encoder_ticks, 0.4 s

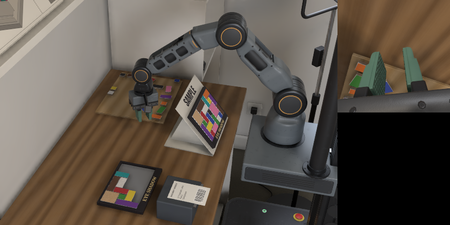R joints -7 36 90 1 53 60, 565 64 70, 1 1 -100, 80 59 1, 27. Torso joints 415. Base. Camera 110 1479 1111, 20 -80 -57, -97 -25 1
1968,2462,3073,2055,2650,2734,27,415,0,0,2048

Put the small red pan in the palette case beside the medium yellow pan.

2091,2492,3022,2049,2676,2494,27,415,0,0,2048
